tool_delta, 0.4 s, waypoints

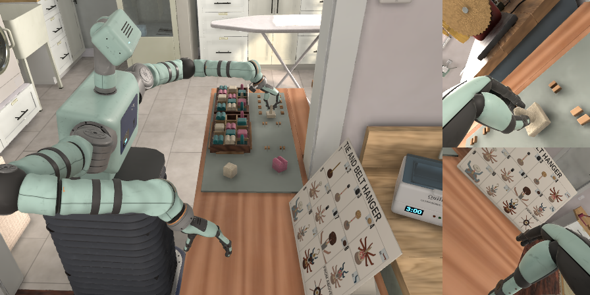R -52 705 589, 0 100 0, 100 0 -8, 81, tips 13 -10 103, 18 89 104, 3 90 105. L 204 788 1451, 0 100 0, -100 0 -7, 10, tips 13 -27 105, 18 -51 106, 4 -50 105. Base. Camera 849, -1 57 82, 100 3 0

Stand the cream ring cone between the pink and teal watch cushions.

R500500500 L535537463495504504490t500496499i500503499m500502500 B500500500
